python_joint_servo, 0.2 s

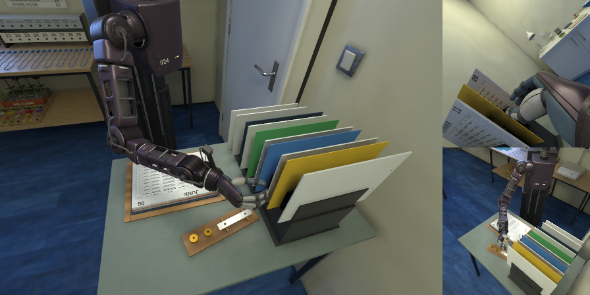R joints 18 24 -11 86 23 -9 96, 637 -203 240, 71 71 4, 71 -71 -1, 13, tips 13 27 104, 18 52 105, 3 52 105, -11 52 102, -23 54 91. Torso joints 739. Base. Camera 703 -518 660, -39 61 -70, 81 59 6
arm.servo_j([0.313, 0.419, -0.191, 1.508, 0.394, -0.153, 1.668])
arm.gripper.move(0.013)
arm.move_thumb(0.013, 0.027, 0.104)
arm.move_index(0.018, 0.052, 0.105)
arm.move_middle(0.003, 0.052, 0.105)
arm.move_ring(-0.011, 0.052, 0.102)
arm.move_little(-0.023, 0.054, 0.091)
torso.move(0.739)
base.move(0.000, 0.000, 0.000)

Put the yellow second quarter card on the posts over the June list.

arm.servo_j([0.369, 0.342, -0.198, 1.448, 0.357, -0.160, 1.638])
arm.move_thumb(0.013, 0.027, 0.105)
arm.move_index(0.018, 0.053, 0.105)
